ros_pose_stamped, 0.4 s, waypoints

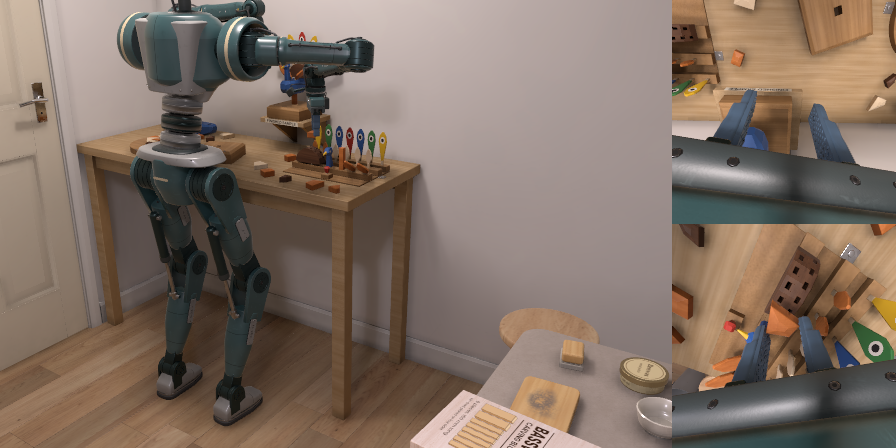R 358 -240 140, -1 0 -100, 74 68 0, 31. L 398 42 321, 0 0 -100, 21 98 0, 55. Base. Camera -1441 -1486 643, 78 51 -36, 54 -84 0
right_pose: {position: {x: 0.3576, y: -0.2401, z: 0.1405}, orientation: {x: -0.403, y: -0.915, z: 0.001, w: 0.003}}
right_gripper: {position: 0.0313}
left_pose: {position: {x: 0.3984, y: 0.0419, z: 0.3211}, orientation: {x: 0.105, y: 0.994, z: 0.001, w: 0.000}}
left_gripper: {position: 0.0554}
base: {forward: 0.0000, left: 0.0000, turn_left: 0.000}

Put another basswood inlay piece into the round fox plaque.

right_pose: {position: {x: 0.3577, y: -0.2401, z: 0.1404}, orientation: {x: -0.403, y: -0.915, z: 0.001, w: 0.003}}
right_gripper: {position: 0.0287}
left_pose: {position: {x: 0.3983, y: 0.0425, z: 0.3213}, orientation: {x: 0.105, y: 0.994, z: 0.001, w: 0.000}}
base: {forward: 0.0000, left: 0.0424, turn_left: -0.001}
